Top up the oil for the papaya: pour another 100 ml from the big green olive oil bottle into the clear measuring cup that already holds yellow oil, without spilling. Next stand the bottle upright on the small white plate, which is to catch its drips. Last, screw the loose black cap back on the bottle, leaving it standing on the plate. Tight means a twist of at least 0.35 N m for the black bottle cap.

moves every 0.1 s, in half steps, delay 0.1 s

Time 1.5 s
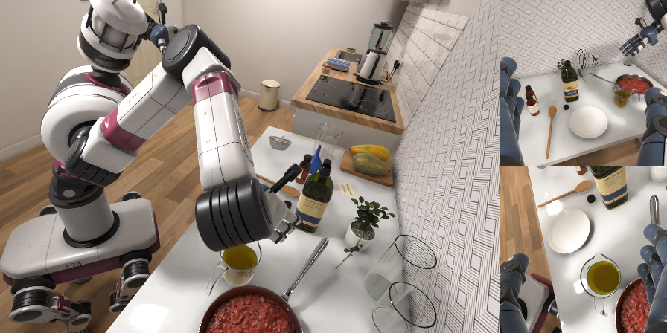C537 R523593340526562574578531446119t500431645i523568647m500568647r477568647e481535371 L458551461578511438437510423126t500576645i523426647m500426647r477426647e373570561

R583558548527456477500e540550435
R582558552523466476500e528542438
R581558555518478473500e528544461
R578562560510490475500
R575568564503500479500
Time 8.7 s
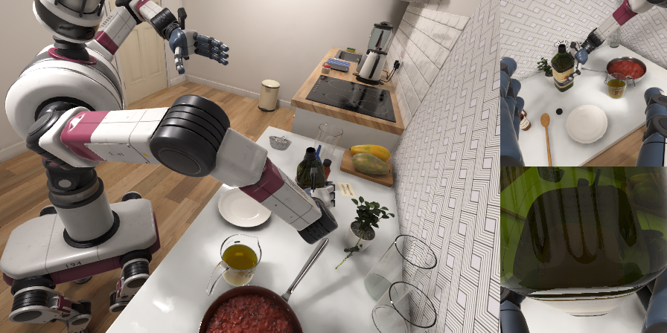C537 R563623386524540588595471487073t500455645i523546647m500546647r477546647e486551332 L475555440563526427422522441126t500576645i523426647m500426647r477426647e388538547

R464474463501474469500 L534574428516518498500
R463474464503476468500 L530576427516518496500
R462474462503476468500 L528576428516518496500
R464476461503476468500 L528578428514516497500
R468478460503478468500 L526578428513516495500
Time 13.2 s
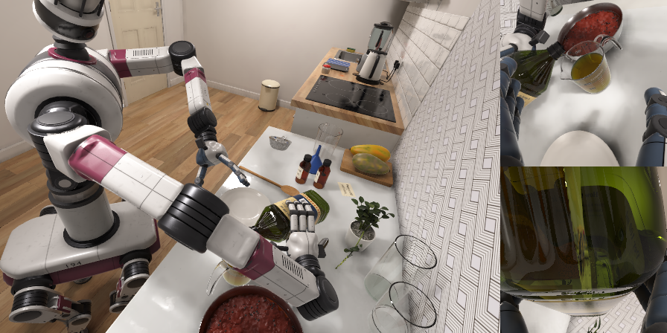C537 R549633369493502600504400503073t500452644i523543646m500543646r477543646e487588323 L495622380534545418413549492126t500576645i523426647m500426647r477426647e448568497

hold
R500496500501500498500
R500496500
hold
hold
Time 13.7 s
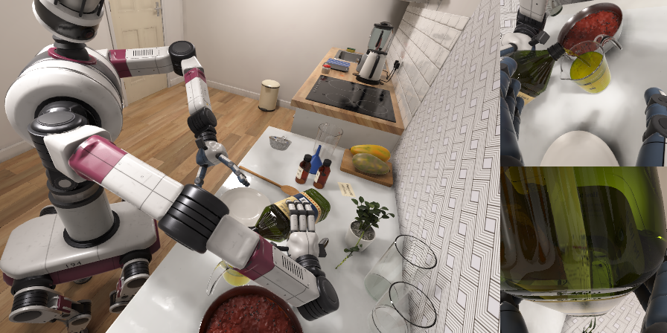C537 R550632369493501600501400501073t500452644i523543646m500543646r477543646e487589324 L495622380534545418413549492126t500576645i523426647m500426647r477426647e448568497

hold
hold
hold
hold
hold
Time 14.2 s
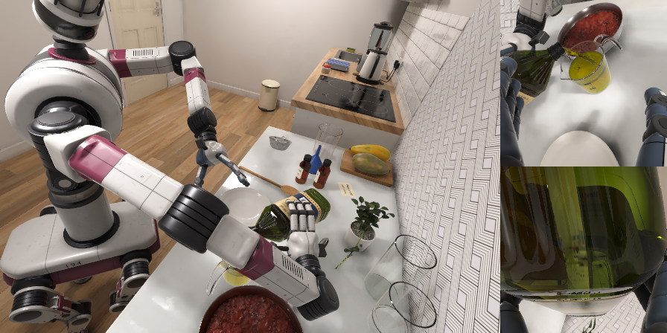C537 R550632369493501600501400501073t500452644i523543646m500543646r477543646e487589324 L495622380534545418413549492126t500576645i523426647m500426647r477426647e448568497

hold
hold
hold
R498500499497502505500
R498502499496502507500
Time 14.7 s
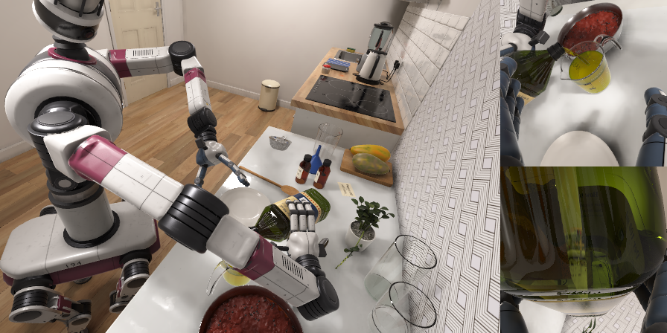C537 R550632369494501600502400501073t500452644i523543646m500543646r477543646e487589324 L495622380534545418413549492126t500576645i523426647m500426647r477426647e448568497

hold
hold
hold
R498496500500500500500
hold
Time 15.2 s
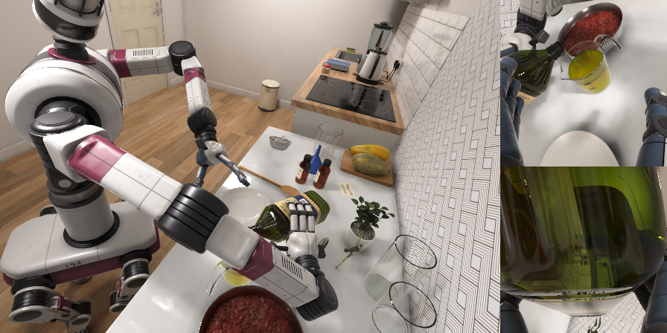C537 R550633369494503600505400503073t500452644i523543646m500543646r477543646e487588323 L495622380534545418413549492126t500576645i523426647m500426647r477426647e448568497

hold
R500496500
hold
hold
hold
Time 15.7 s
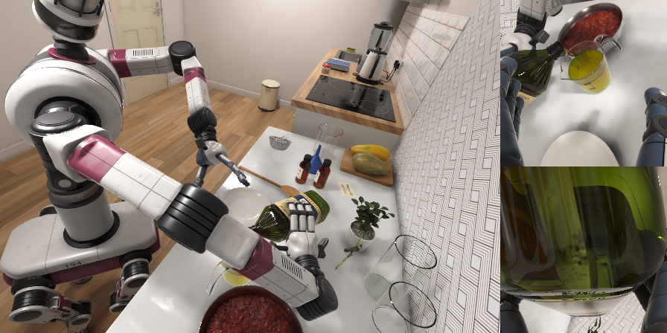C537 R549633369494503600505400503073t500452644i523543646m500543646r477543646e487587323 L495622380534545418413549492126t500576645i523426647m500426647r477426647e448568497

R500498500497500505500
R498500499494500510500
R495500497490498517500
R493500496485498522500
R490496494483500525500
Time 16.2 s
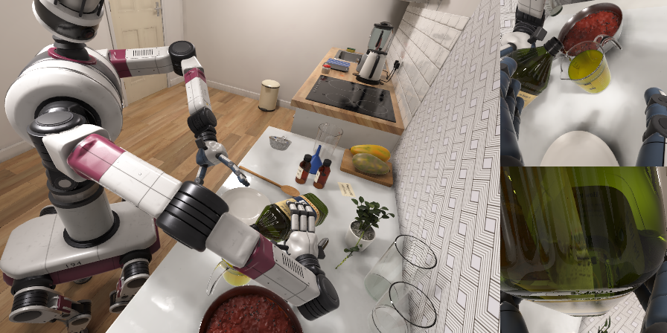C537 R549634369493508599515401509073t500452644i523543646m500543646r477543646e487586323 L495622380534545418413549492126t500576645i523426647m500426647r477426647e448568497

R486496491483500525500
R486496491488500519500
R490496494493500512500e500480500
R495496497
hold
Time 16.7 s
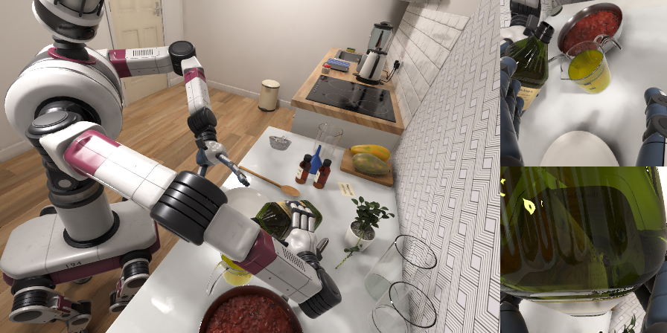C537 R546634367491518598532407520073t500452644i523543646m500543646r477543646e486579321 L495622380534545417413549492126t500576645i523426647m500426647r477426647e448568497

hold
hold
hold
hold
hold
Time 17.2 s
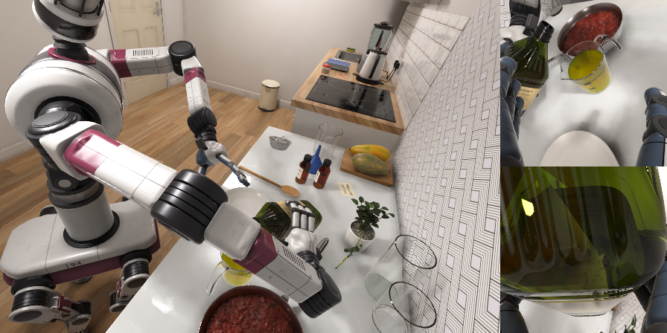C537 R546634367491518598532407520073t500452644i523543646m500543646r477543646e486578321 L495622380534545418413549492126t500576645i523426647m500426647r477426647e448568497

R499496502499500502500 L490498502t500495500i500505500m500505500r500505500
R496494509498498507500 L479494505500498500500
R492492516495498512500 L462492515497496503500t500495500i500505500m500505500r500505500
R489492523490496517500 L451492528495492505500t500496500i500504500m500504500r500504500
R485492530487496524500 L443494545492488510500t500498500i500501500m500501500r500501500e477566569
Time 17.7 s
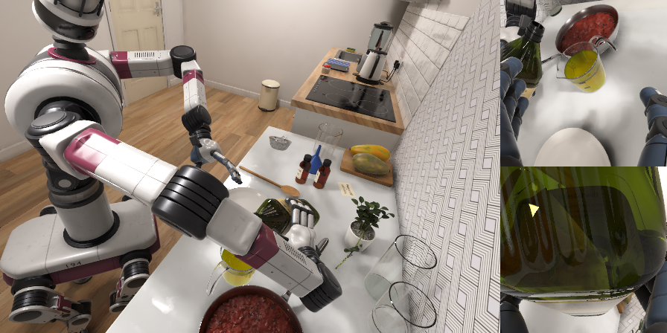C537 R545634369488521597538411524073t500452644i523543646m500543646r477543646e487577322 L490621382535545418413548489121t500570645i523432647m500432647r477432647e447573502

R481488540484496528500 L440498560489484513500t500490502i500505501m500505501r500505501e465570578
R477488542481496531500 L451504578487480515500t500499500i500501500m500501500r500501500
R477488542481496531500 L464510591485478516500t500492502i500505501m500505501r500505501
R475490543481496531500 L484516598484478518500t500503499i500498499m500498499r500498499
R473490543481496531500 L505520600482478519500i500498499m500498499r500498499
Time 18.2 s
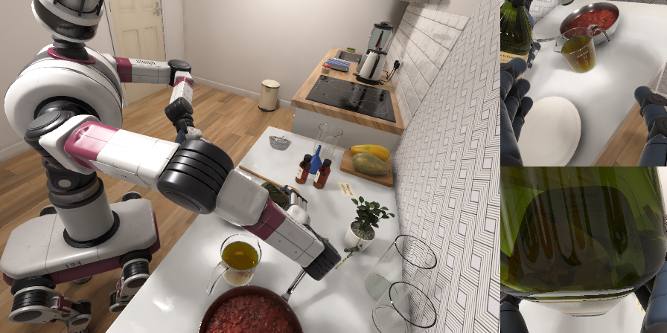C537 R539632380477532592560430539073t500452644i523543646m500543646r477543646e488567327 L478622401544541420411534469110t500564647i523436647m500436647r477436647e436592523

R471488544479496532500 L525522597482478519500
R469490542478496530500 L541524593482478519500t500502499e443510555
R469492544478498530500 L551522586482480519500
R468494547478498530500 L556522579482480519500
R465494550476496530500 L551518566485482514500
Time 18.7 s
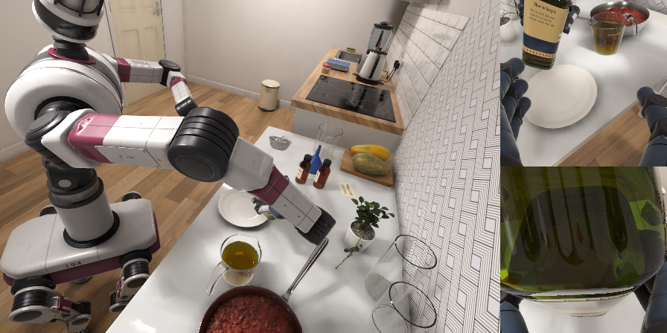C537 R531631392464541584575460552073t500453644i523543646m500543646r477543646e490558337 L488627426552536423415512448116t500567645i523434646m500434646r477434646e420598540

R465496550476496528500e508474560 L539516552488486511500
R465502550477496526500 L527512537494490508500
R466510547479496524500 L518506523497494505500
R470522538482496519500 L509502510
R478530530487498513500
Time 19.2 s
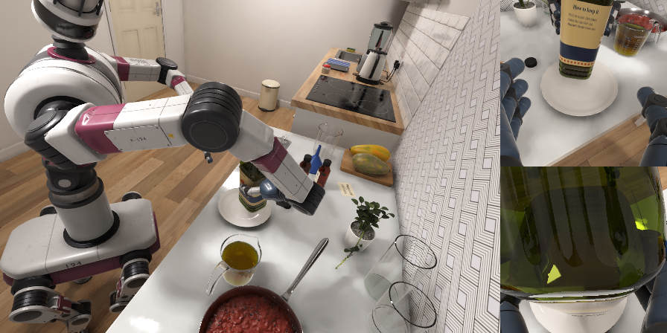C537 R522633405450547573580492560073t500453644i523543646m500543646r477543646e492552351 L496630437557535425420500440116t500568645i523434646m500434646r477434646e416597543

R486534518492498508500 L500500500
R494534510495500505500
R499528502
R500518498
R500508498
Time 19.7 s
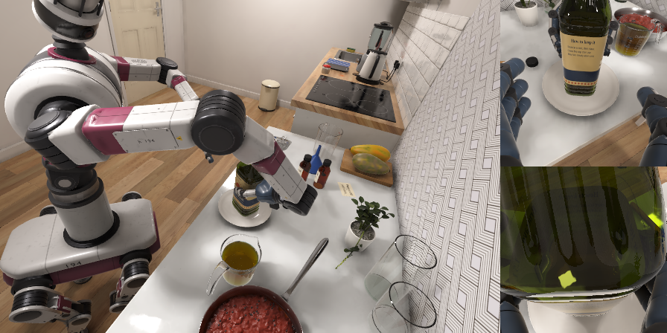C537 R519642408447548569579500561072t500453644i523543646m500543646r477543646e494558357 L496631437557535426420501439116t500568645i523434646m500434646r477434646e416597543

R500504498
hold
hold
hold
hold
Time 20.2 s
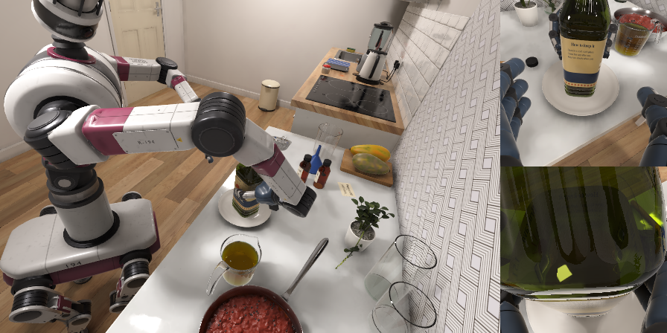C537 R519643408447548570580500561072t500453644i523543646m500543646r477543646e494559357 L496631437557535426420501439116t500568645i523434646m500434646r477434646e416597543

hold
L501500498
hold
hold
hold
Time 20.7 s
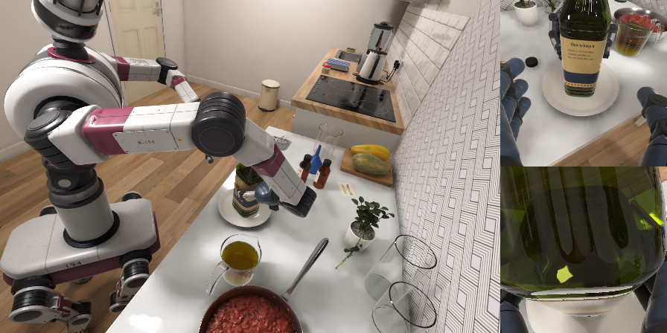C537 R519643408447548570580500561072t500453644i523543646m500543646r477543646e494559357 L496631436557535426420501439116t500568645i523434646m500434646r477434646e416597543

R500502500t500533496i500482499m500482499r500486500
Rt500516501i500494502m500494502r500504503
Rt500495505i500512504m500512504r500531499
Rt500477502i500521501m500521501r500547490
Rt500472499i500525498m500525498r500543486 L500500502498500500500
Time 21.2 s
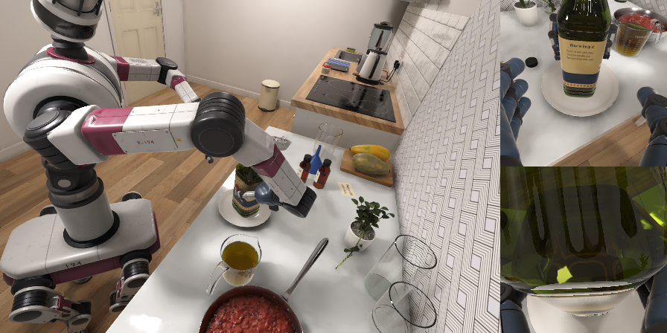C537 R519643408447548570580500561082t500451647i523551649m500551649r477561649e494559357 L496631436557535426420501439116t500568645i523434646m500434646r477434646e416597543

Rt500480498i500518497m500518497r500530484
Rt500488497i500511498m500511498r500515489
Rt500496499r500509493
Rt500496499r500505496
R503496497
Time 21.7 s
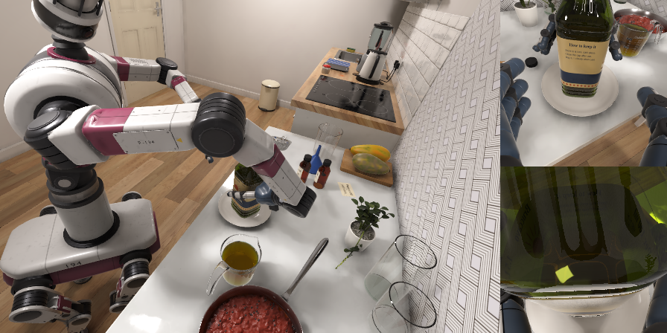C537 R519643408447548570580500561126t500426646i523574647m500574647r477600631e495559357 L496631437557534425420500439116t500568645i523434646m500434646r477434646e416597543

R508492490
R515484478
R527478465
R539474458500494492500t500509500i500492500m500491500
R553478454500490482500t500512500i500488500m500488500
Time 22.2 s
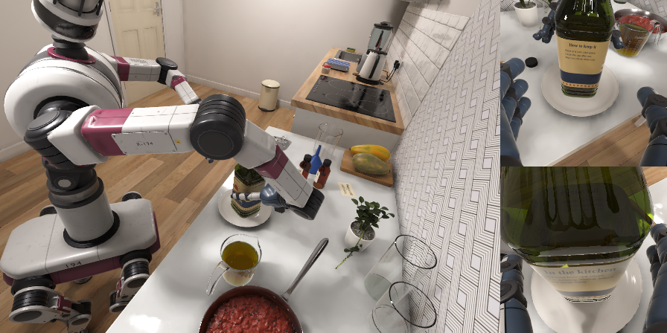C537 R524640402447549569579499561126t500424645i523574647m500574647r477602629e494559355 L496631437557534425420500439116t500568645i523434646m500434646r477434646e416597543

R563488462499482469500i500489499m500489499
R566502476500472455500t500508499i500490499m500490499
R565514495499462445500t500507499i500489499m500489499
R558520511498456441500t500507499i500488500m500488500
R549524523496450441500t500507499i500487500m500487500
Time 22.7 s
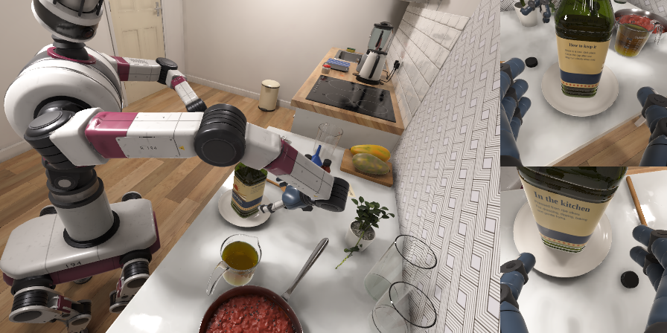C537 R540639395453568557557474578097t500439645i523555646m500555646r477602629e496564357 L496631437557534425420500439116t500568645i523434646m500434646r477434646e416597543

R540526531494446442500t500507499i500487500m500487500
R536528537493444444500t500508500i500488500m500488500e497484558
R533526542492442448500t500509500i500488500m500488500
R531528542490440451500t500510500i500495500m500495500
R531528542489438453500t500510500i500495500m500495500
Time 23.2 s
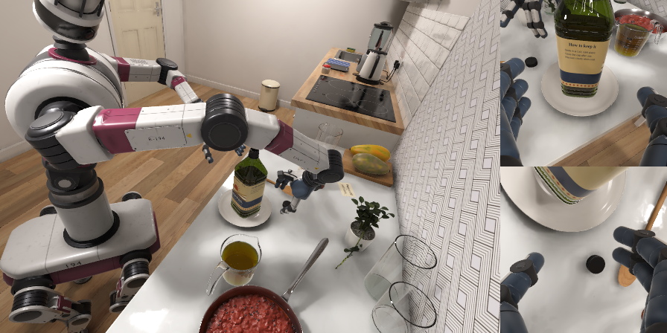C537 R551647404470590533495464593069t500450645i523537646m500537646r477602629e496564371 L496631437557534425420500439116t500568645i523434646m500434646r477434646e416598543

R527530543486436458500t500510500
R527534545481434461500t500510500
R527536543480438466500t500503500i500496500m500496500
R524534540483444471500t500513498i500488498m500488498r500496504
R518528531487456479500t500502500i500499500m500499500r500501500
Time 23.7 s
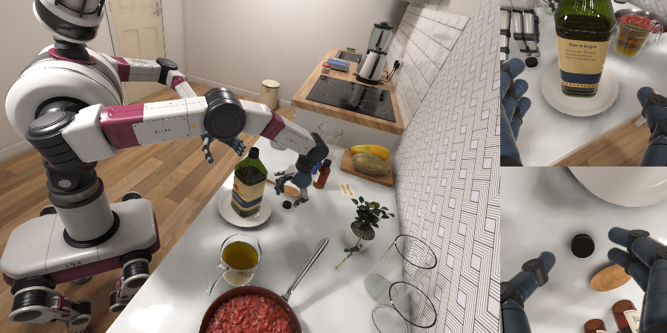C537 R558656415492599507434489575053t500461645i523532646m500532646r477602629e494567386 L496631437557534425420500439116t500568645i523434646m500434646r477434646e416598543

R511520520490472486500t500512498i500495499m500495499r500497502
R507512511494486493500t500500501i500506501m500506501r500501499
R503506503497494497500r500503498
Rr500504496
hold
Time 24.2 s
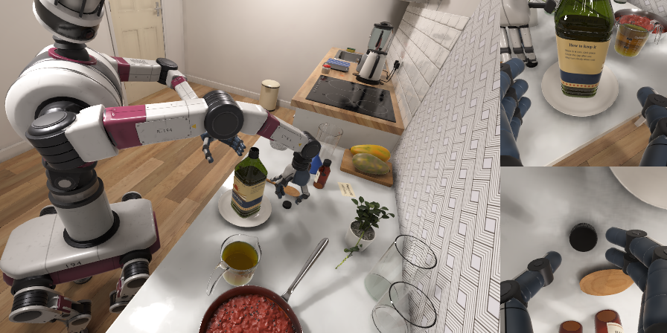C537 R561660418500600500421500561047t500467645i523532646m500532646r477601631e492571393 L496631437557534425420500439116t500568645i523434646m500434646r477434646e416597543

hold
R500500500
hold
hold
R500502500
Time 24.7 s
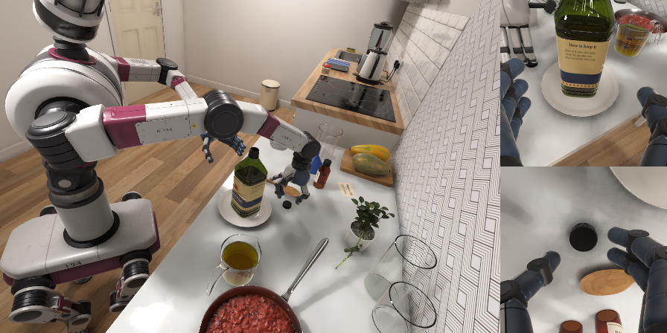C537 R561660418500600500421500561049t500466645i523533646m500533647r477602629e492570393 L496631437557534425420500439116t500568645i523434646m500434646r477434646e416597543

hold
hold
hold
Ri500499500m500499500
R500504498
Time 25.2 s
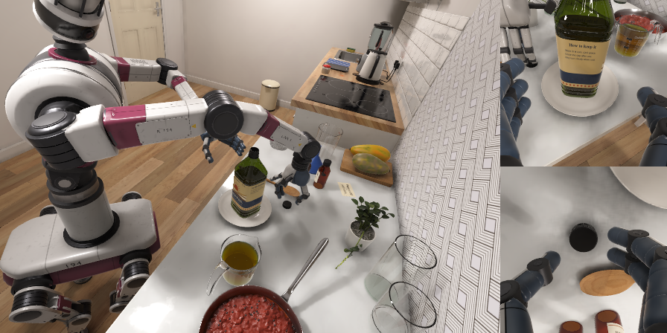C537 R561660418500600500421500561049t500466645i523533646m500533647r477602629e492570393 L496631437557534425420500439116t500568645i523434646m500434646r477434646e416597543

R501508498
R502512500
R500512500
R500512500
R500510500
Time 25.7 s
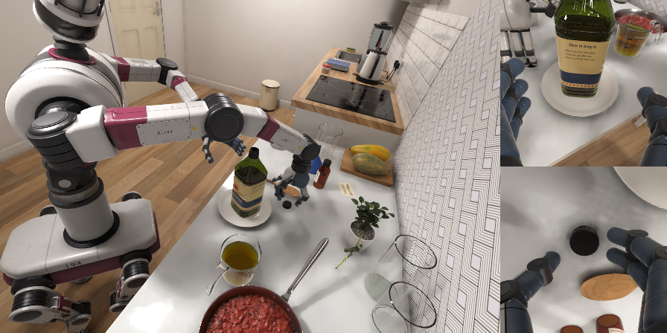C537 R561663418500600500421500561048t500466645i523532647m500532647r477602629e492572392 L496631437557534425420500439116t500568645i523434646m500434646r477434646e416597543

R500510500
R500510500
R500512500
R500512500
R500512500
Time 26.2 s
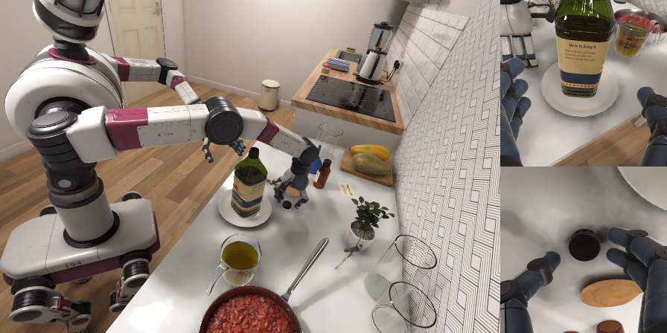C537 R561666418500600500421500561048t500466645i523532647m500532647r477602629e493575393 L496631437557534425420500439116t500568645i523434646m500434646r477434646e416597543

R500510500
R500510500
R500510500
R500508500
R500500500
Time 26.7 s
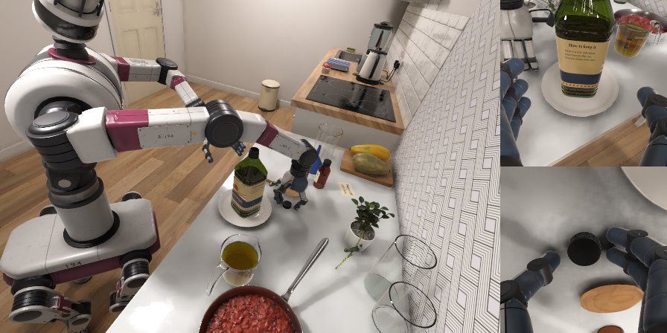C537 R561667418500600500421500561048t500466645i523532646m500532646r477602629e493577393 L496631437557534425420500439116t500568645i523434646m500434646r477434646e416597543

Rm500501500
Rt500501499
hold
hold
hold
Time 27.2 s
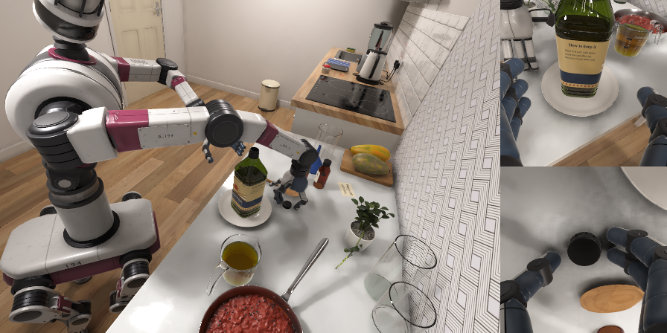C537 R561667418500600500421500561048t500467645i523532646m500532646r477602629e493577393 L496631437557534425420500439116t500568645i523434646m500434646r477434646e416598543

Rt500504500i500495500m500495500
hold
hold
Rt500504500i500495500m500495500
Rt500504500i500495500m500495500
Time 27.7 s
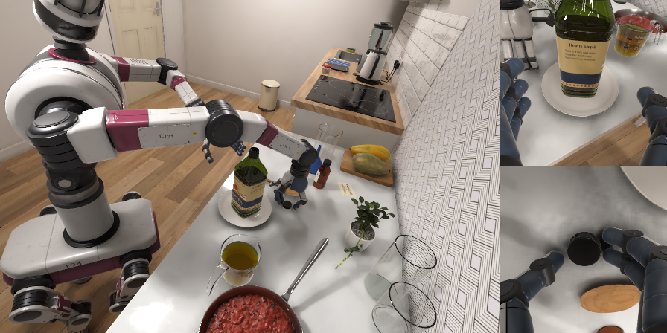C537 R561667418500600500421500561040t500470644i523527646m500528646r477602629e493577393 L496631437557534425420500439116t500568645i523434646m500434646r477434646e416597543

hold
Rt500504500i500495500m500496500
Rt500504500i500496500m500496500
Ri500496500m500496500
Rt500499500i500496500m500500501
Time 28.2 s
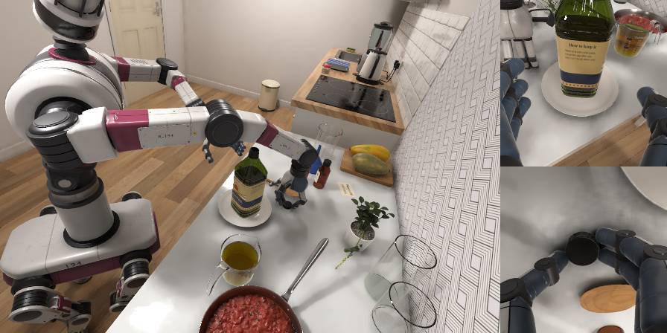C537 R561667418500600500421500561029t500475644i523521646m500522647r477602629e493577393 L496631437557534425420500439116t500568645i523434646m500434646r477434646e416597543

Ri500496500
Ri500495500m500501500
Ri500495500
Rt500503500i500499500m500497499r500500501
Rt500508498i500497498m500493498r500497503
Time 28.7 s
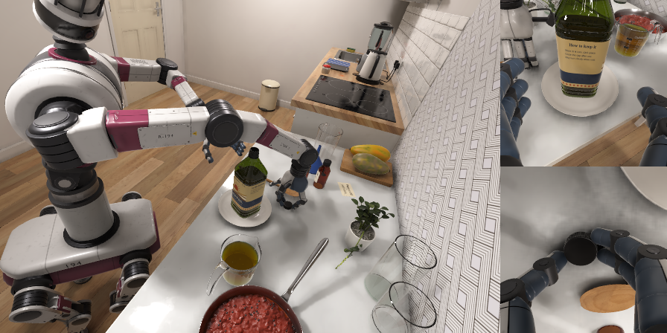C537 R561667418500600500421500561031t500473645i523516647m500522647r477602629e493577393 L496631437557534425420500439116t500568645i523434646m500434646r477434646e416597543

Rt500513496i500493497m500489497r500494505
Rt500513496i500492496r500494505
Ri500491497m500490497r500494505
Rt500508498i500494498m500493498r500494505
Rr500493505
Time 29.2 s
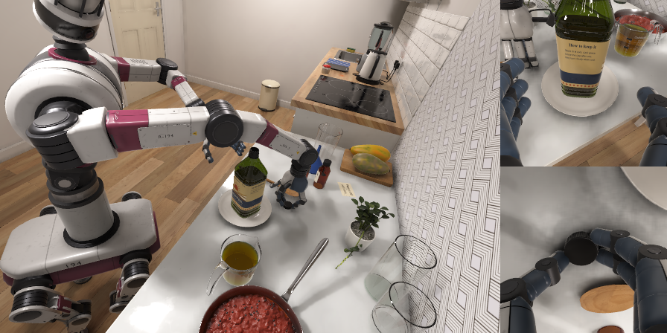C537 R561667418500600500421500561026t500476644i523516646m500520646r477596635e493577393 L496631437557534425420500439116t500568645i523434646m500434646r477434646e416597543

Rr500493505
R500496500r500493504 L503502497t500495500i500506500m500506500r500506500
R500488500r500494504 L508504490
R502472500500498500500 L517510477i500505500m500505500r500505500
R502454500500494502500r500495502 L527516465t500498500i500503500m500503500r500503500
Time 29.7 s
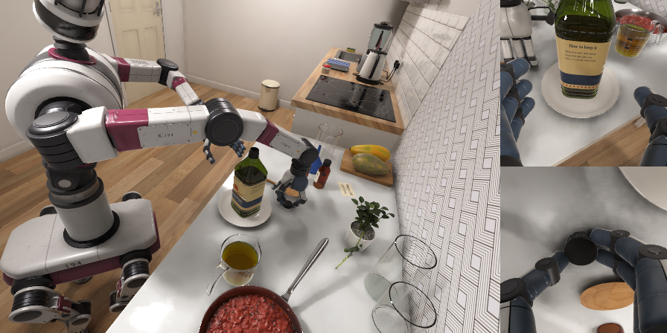C537 R561666418500600500421500561026t500476644i523516646m500520646r477586641e493576393 L497631435557534425420500439107t500563645i523439646m500439646r477439646e417598542

R504432499503490503500r500498501 L538522454t500498500
R504412499503488503500 L546528444t500501500i500501500m500501500r500501500
R500398502501488504500r500497501 L549528439t500497501i500503501m500503501r500503501
R493392504501488504500r500497501 L549528437t500499499i500501500m500501500r500501500
R486388503501490506500t500510497i500493498m500492498 L548528441e542522436
